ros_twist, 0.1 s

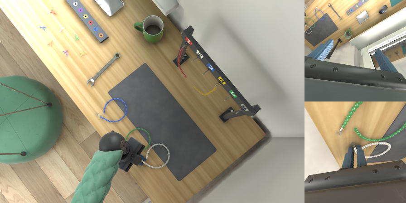R 807 -108 15, 44 -25 -86, 49 87 0, 9. L 663 441 590, 0 0 -100, 0 100 0, 110. Camera 836 -13 1200, -1 11 -99, 99 11 0

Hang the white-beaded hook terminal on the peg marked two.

right_twist: {linear: {x: 0.000, y: 0.000, z: 0.000}, angular: {x: 0.00, y: 0.00, z: 0.00}}
right_gripper: {position: 0.006}
left_twist: {linear: {x: 0.000, y: 0.000, z: 0.000}, angular: {x: 0.00, y: 0.00, z: 0.00}}
left_gripper: {position: 0.110}
